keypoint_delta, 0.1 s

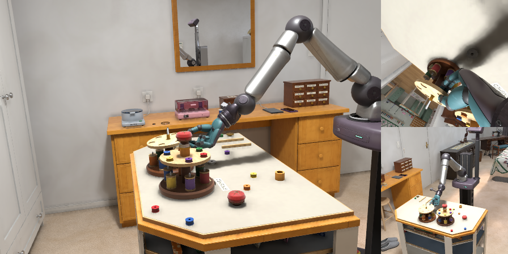R -30 309 1167, -97 -4 -24, -6 100 5, 5, tips 15 36 124, 23 56 125, 7 55 126, -10 43 56, -22 42 51. Base. Camera 432, -1 23 97, 100 5 0

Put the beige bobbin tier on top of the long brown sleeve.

R500501503500501494502514494t500497500i500503500m500503500r500500500l500500500 B500500500
